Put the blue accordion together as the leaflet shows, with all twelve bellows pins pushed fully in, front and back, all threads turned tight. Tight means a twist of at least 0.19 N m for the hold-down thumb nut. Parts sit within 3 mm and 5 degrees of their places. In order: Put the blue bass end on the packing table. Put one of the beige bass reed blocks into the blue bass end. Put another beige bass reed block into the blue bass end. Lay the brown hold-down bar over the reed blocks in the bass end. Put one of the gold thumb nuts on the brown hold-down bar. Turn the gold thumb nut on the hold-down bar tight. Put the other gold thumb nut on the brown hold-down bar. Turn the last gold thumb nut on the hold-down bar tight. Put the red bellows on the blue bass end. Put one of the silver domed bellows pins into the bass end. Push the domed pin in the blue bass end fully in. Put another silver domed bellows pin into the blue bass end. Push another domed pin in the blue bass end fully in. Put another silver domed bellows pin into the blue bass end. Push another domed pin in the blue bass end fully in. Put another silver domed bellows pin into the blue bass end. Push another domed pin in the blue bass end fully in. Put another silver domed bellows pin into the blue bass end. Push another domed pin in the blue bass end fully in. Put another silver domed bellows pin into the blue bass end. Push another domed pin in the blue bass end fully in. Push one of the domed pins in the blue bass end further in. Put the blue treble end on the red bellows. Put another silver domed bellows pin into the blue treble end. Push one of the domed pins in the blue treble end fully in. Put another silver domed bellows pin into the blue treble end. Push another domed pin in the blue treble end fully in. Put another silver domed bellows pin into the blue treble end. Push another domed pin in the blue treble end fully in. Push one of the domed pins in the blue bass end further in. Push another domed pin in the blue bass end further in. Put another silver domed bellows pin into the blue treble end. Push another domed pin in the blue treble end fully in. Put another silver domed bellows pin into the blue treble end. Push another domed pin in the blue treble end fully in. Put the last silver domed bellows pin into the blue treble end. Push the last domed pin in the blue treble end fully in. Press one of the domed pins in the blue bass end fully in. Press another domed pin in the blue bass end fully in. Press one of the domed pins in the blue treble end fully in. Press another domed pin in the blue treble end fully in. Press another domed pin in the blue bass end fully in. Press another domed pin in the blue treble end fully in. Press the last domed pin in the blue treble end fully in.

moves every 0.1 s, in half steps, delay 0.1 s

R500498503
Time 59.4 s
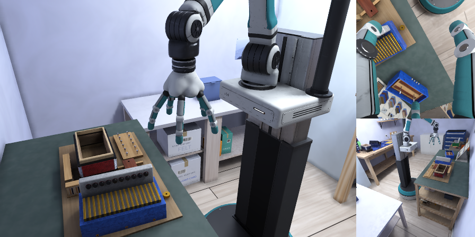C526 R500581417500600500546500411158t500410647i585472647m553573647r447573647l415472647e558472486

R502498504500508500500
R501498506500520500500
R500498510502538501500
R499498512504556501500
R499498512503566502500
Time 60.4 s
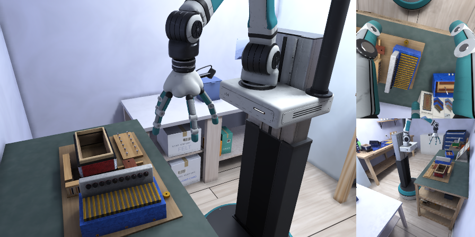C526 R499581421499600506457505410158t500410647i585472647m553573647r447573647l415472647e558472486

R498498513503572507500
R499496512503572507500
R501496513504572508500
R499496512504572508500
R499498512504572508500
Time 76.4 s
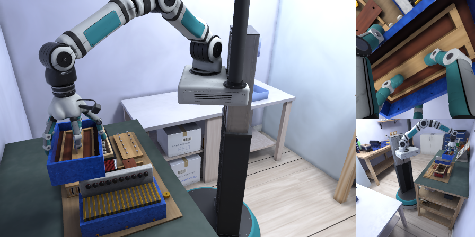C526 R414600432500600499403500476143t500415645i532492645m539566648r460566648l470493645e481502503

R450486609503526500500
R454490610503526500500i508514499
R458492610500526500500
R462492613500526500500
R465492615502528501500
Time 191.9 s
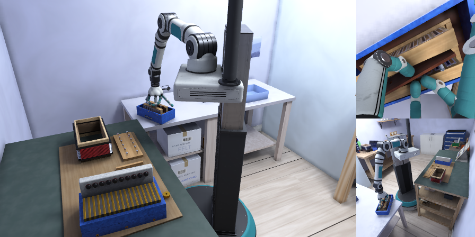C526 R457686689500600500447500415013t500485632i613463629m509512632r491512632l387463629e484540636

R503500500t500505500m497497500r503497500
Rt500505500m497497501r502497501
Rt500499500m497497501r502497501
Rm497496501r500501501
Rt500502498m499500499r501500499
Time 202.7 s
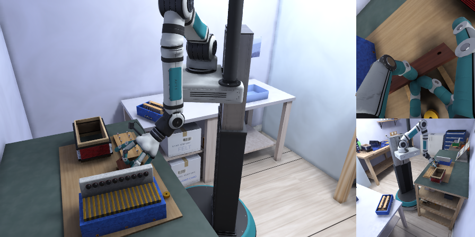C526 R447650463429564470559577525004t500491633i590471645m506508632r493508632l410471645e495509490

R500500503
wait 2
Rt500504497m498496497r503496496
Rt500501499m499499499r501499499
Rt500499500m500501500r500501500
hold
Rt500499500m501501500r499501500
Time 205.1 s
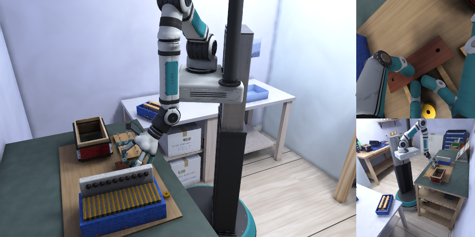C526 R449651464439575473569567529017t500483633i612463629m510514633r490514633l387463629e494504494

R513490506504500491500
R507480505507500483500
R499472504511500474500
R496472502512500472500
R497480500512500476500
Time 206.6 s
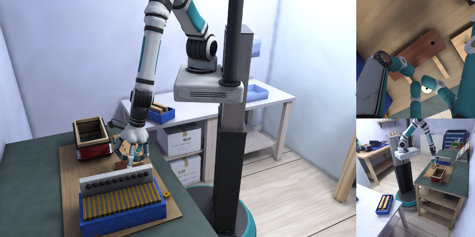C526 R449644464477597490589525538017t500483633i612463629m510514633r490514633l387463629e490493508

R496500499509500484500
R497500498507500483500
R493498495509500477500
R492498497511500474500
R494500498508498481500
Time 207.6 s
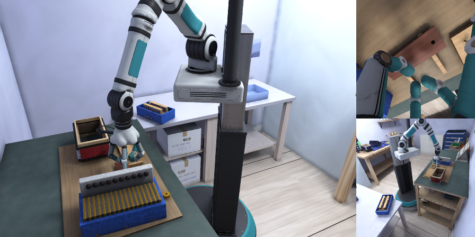C526 R447645463500600500592500540017t500483633i612463629m510514633r490514633l387463629e483497507

R502488501
R502480501
hold
hold
R502498501
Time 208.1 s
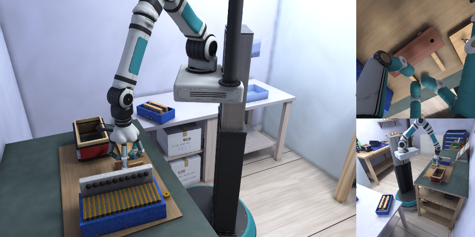C526 R448643463500600500592500540017t500483633i612463629m510514633r490514633l387463629e484496508

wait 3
Rt500497502m502502502r498502502
Rt500481512m511515512r489515512
Rt500455518m526536518r474536518
Rt500439512m537551512r463551512
Rt500447502m530542503r470542503
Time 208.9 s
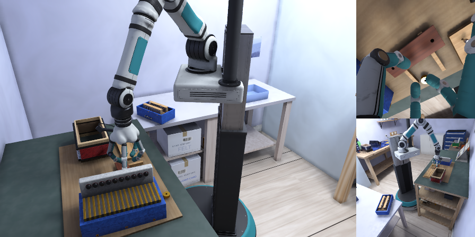C526 R448642463500600500592500540052t500465645i612463629m520527644r480527644l387463629e484496508

Rt500467495m519527496r480527496
Rt500486496m510513496r491513496
hold
Rt500499500r498503499
hold
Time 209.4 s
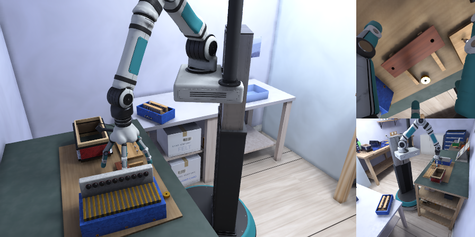C526 R448642463500600500592500540158t500410646i612463629m553572647r448572647l387463629e484496508

Rt500502500m499499500r500499500
R502486501498502499500t500509500m497496500r503496500
R502470501t500512500m495494500r505494500
R504450498497514500500t500511500m494492500r506492500
R509434491497532500500t500508500m494492500r506492500
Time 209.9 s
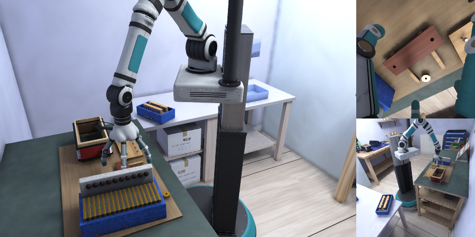C526 R448638462501600499592500538148t500420647i612463629m549567647r451567647l387463629e486493511

R511430481495550497500t500506500m494492500r506492500
R510436473493564495500t500505500m494491500r506491500
R508446464492572494500t500505500m493491500r506491500
R507454459491574491500t500505500m493491500r506491500
R504464453493572490500t500506500m493491500r507491500
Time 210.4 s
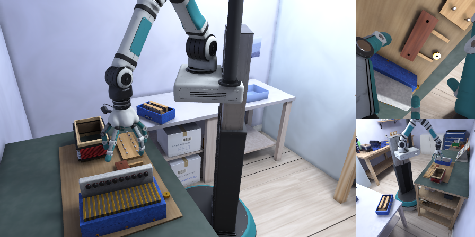C526 R450622455502600493599497485120t500430647i612463629m540554647r460554647l387463629e492486516

R500472448493572490500t500507500m493491500r507491500
R496484443494572488500t500508500m493490500r507491500
R492494435493572485500t500508500m493490500r507491500
R488506430493572485500t500508500m493490500r507491500
R487514429493570485500t500508500m493490500r507490500
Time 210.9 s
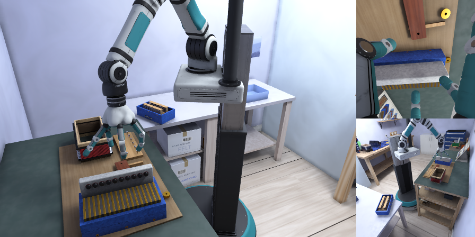C526 R448618439505599485567485427091t500441647i612463629m530541647r470541647l387463629e490491511

R490516439495558487500t500509500m493491500r507490500
R492516455495542489500t500510500m497496500r503495500
R496510475496524495500t500511500m497496500r503496500
Rt500511500
Rt500502499r502498499
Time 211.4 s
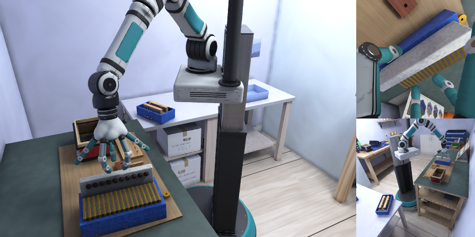C526 R446622426507598479532478408067t500454647i612463629m523532647r477532647l387463629e487497505

R502498504500500500500t500504498i498501502m497496498r504495498l502501501
Rt500503500i500500499m500500499r500499500l500501500
Rt500502500i500500499m499499500r500499500l500500499
Rt500504499i498501501m498497499r502497499l502500502
Rt500509497i497501503m495494498r505494497l505501504
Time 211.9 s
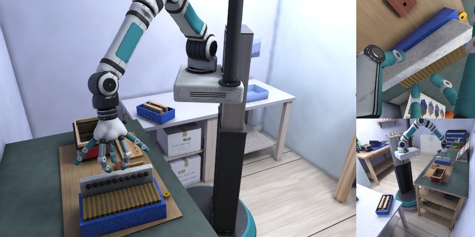C526 R446622426507598479532478408057t500461646i611464630m521529646r479529646l388464630e487497505

Rt500510497i496502504m495493497r505493497l506502505
Rt500498502i503499498m503504502r497504502l498499498
Rt500495503
hold
hold
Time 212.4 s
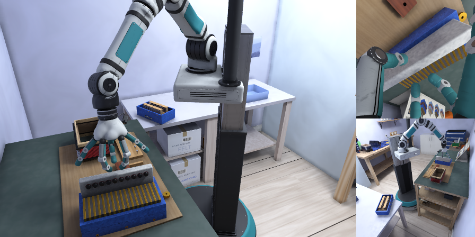C526 R446622426507598479532478408055t500464646i613463629m521529647r479528647l389464630e487497505

R502506501m501501500l499500499
R503516500
R505528496
R505536493498498499500
R503538495
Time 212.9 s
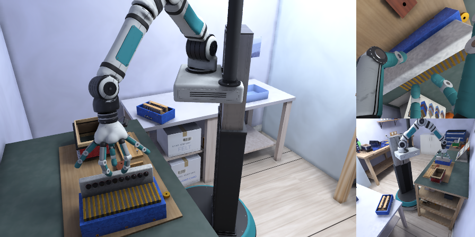C526 R446625426507598479532478408058t500463647i613463629m522530647r478530647l388463629e486499504

R503532495
R505530496
R505528496
R505526496
R502518497
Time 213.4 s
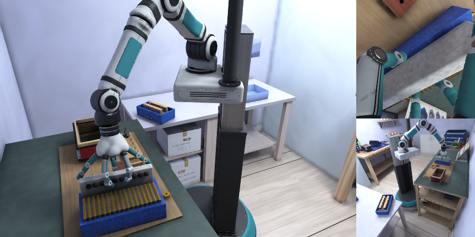C526 R447636424508597479532477408058t500463647i613463629m522530647r478530647l388463629e483505499

R503510500
hold
hold
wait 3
Rt500504500m498497500r503496500
Rt500505500m497495500r504495500
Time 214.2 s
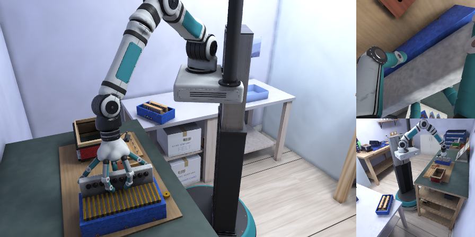C526 R447638423508597479532477408058t500463647i613463629m522530647r478530647l388463629e483506498

Rt500505500
Rt500505500m497495500r504495500
Rt500505500m496496500r504495500
Rt500505500m496496500r504495500
Rt500505500m496495500r504495500
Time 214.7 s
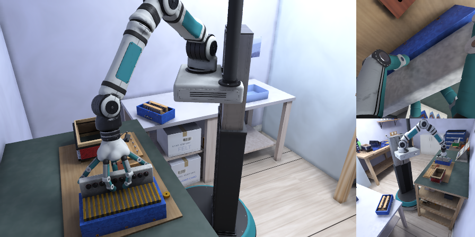C526 R447638423508597479532477408043t500471647i613463629m518524647r483524647l388463629e483506498

Rt500505500m497495500r504495500
Rt500505500m497495500r504495500
Rt500505500m497495500r504494500
Rt500505500m496495500r504494500
Rt500501500m496495500r501498499
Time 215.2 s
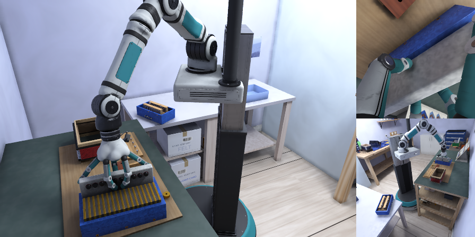C526 R447638423508597479532477408027t500478647i613463629m513518647r488517648l388463629e483506498

Rt500503499m499498499r502496498
Rt500514492i497501502m494490493r507488492l502501502
Rt500525485i495502505m488483487r513480486l504501503
Rt500531479i494502505m485478482r517475481l506502505
Rt500529480i494502505r515476482l506502505
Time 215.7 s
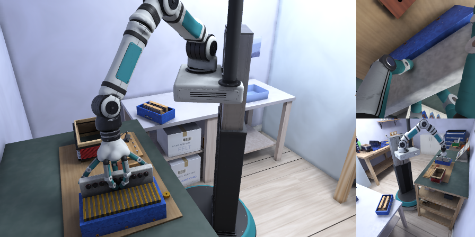C526 R447638423508597479532478408020t500481646i609465632m508515646r492515647l391464632e483506498

Ri494502505m488478484r513475482l506502505
Ri494502505m490477484r511475482l506502505
Ri494502504l506502504
Ri494502504l506502504
Ri494502504r510474483l506502504
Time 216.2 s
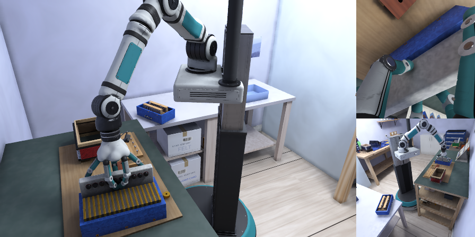C526 R447638423508598479532478408019t500481646i600468639m508515646r493515646l400467638e483507498

Ri493502504m491477485l506502504
R502490501l506502504
Rm491476485r509474482l506502504
Ri496501502l506502503
hold
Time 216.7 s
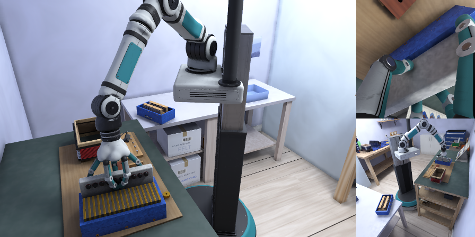C526 R447638423508598479532478408019t500481646i593470643m508515646r493515647l408470644e483506498

Ri497501501m492476484r509473482
R502490501
R502482501
R500474500i499500500m493476484r508473482
R486470492
R468474480497500500500
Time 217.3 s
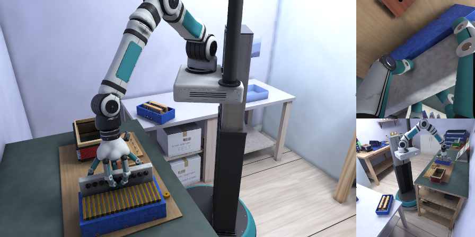C526 R446636423507598480532478408019t500480646i589471645m509515646r493514647l411471645e483506499

R454478472
R452488471m494476484r506473482
R468498482
R489506495
R502502501
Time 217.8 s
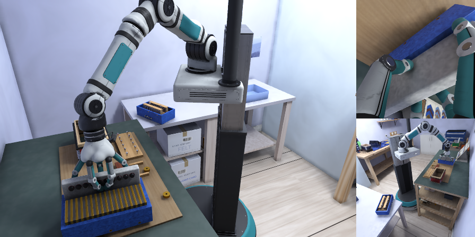C526 R436635416507598480532479408019t500480646i589471645m509515646r492514647l411471645e479512496

Rm495476485r506473483
R503492502496500499500
R502490501
hold
Rm496476486r505473483
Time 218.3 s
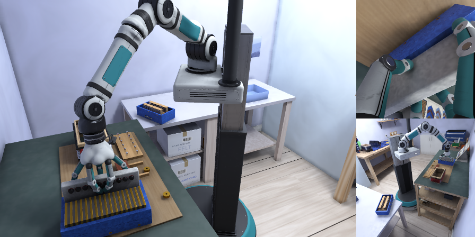C526 R436636416507598479533478408019t500480646i589471645m509514646r492514647l411471645e479513496

R502490504496500499500
R502492504
R502498501m497476486r504472483
R502502501
R502502501
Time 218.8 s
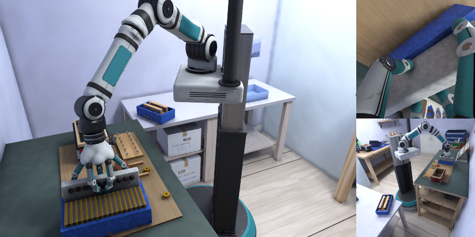C526 R436637416507597479533478408019t500480646i589471645m509514646r492514647l411471645e479513496

R503500502
R503502502m498476486r503473484
R502490504
hold
hold
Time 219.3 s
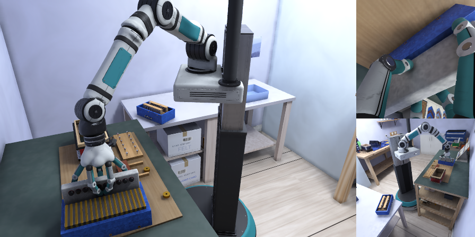C526 R436638416507597479532477408019t500480646i589471645m509514646r492514647l411471645e478514496

hold
Rm499476487r502472484
hold
Rt500528481m498477487r503474484
R502498501500500500500t500515492m497490495r504488494
Rt500500499m499500500r501500500
Rt500499500m500501500r499500500
Rm501500500r499500500
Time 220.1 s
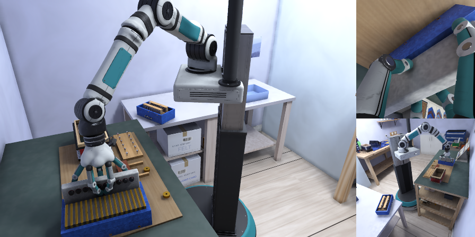C526 R436638416507598479532478408020t500479646i589471645m509515646r492514647l411471645e478514495

R503498502t500500499m501500499r498500499
Rt500500499i502500499m502501499r498501499l498500499
Rt500496499i504499498m505505499r495505499l496499498
Rt500491500i512496494m508509500r491510500l488496493
Rt500487500i517494490m508510501r491511500l487496492
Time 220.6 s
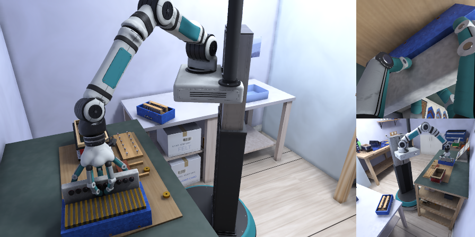C526 R436638416507597479532477408033t500473646i593470643m513519645r488519646l407470643e478514496

Rt500488500i515495490m508510501r491510500l487496492
Rt500493500i512496491m506507501r494507500l490496493
Rt500498500i508498494l492497494
Rt500501500l493498494
Ri502500498
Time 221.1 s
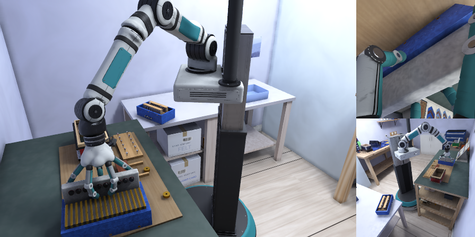C526 R436638416507597479532477408058t500462646i611464631m522529647r479530646l391464632e478514496

R502492504i502499498l497499497
R501482506
R499468509
R497456510i501500499
R498448513
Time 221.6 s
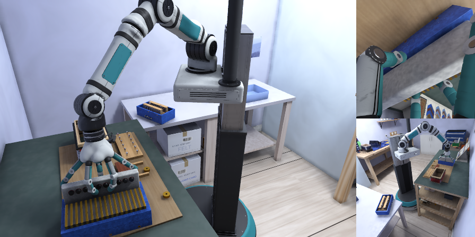C526 R436633417507597479532477408057t500463646i613463629m522530647r478530646l388463629e479510498

R498444513
R499452512
R499464509
R501480506
hold
